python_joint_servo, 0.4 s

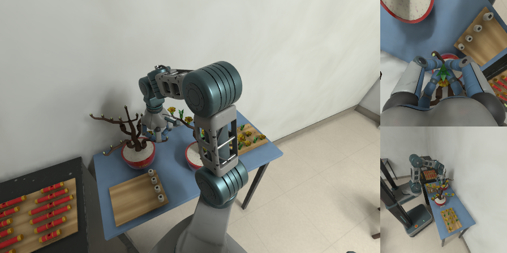R joints 65 -58 8 113 -3 55 -66, 483 -179 204, 8 2 -100, 47 88 6, 15, tips 0 -17 157, 16 0 157, 0 17 158, -18 0 157. Torso joints 593. Base. Head -45 44. Camera -2 105 789, 51 -51 -69, -71 -71 0
arm.servo_j([1.137, -1.020, 0.131, 1.976, -0.058, 0.958, -1.145])
arm.gripper.move(0.015)
arm.move_thumb(0.000, -0.017, 0.157)
arm.move_index(0.016, 0.000, 0.157)
arm.move_middle(0.000, 0.017, 0.158)
arm.move_ring(-0.018, 0.000, 0.157)
torso.move(0.593)
base.move(0.000, 0.000, 0.000)
head.move(-0.787, 0.767)

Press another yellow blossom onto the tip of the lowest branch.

arm.servo_j([1.137, -1.019, 0.127, 1.973, -0.059, 0.964, -1.145])
arm.gripper.move(0.022)
arm.move_thumb(0.000, -0.020, 0.157)
arm.move_index(0.019, 0.000, 0.157)
arm.move_middle(0.000, 0.021, 0.158)
arm.move_ring(-0.020, 0.000, 0.158)
